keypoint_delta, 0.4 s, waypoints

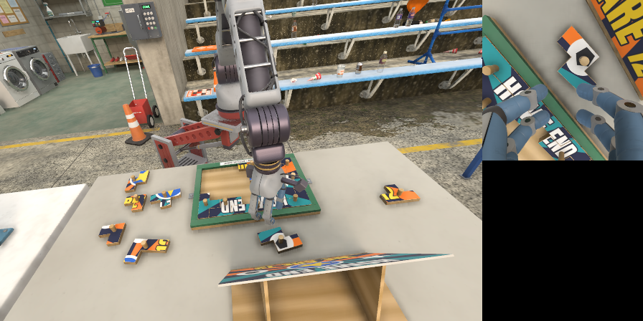R 35 456 377, 1 100 1, -48 1 -87, 34, tips 19 -25 146, 18 25 146, -18 25 146, -18 -25 146. Base. Camera 1335, -5 61 79, 100 8 0

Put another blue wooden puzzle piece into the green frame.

R506517456498501494500500503t500500500i500500500m500500500r500500500 B500500500
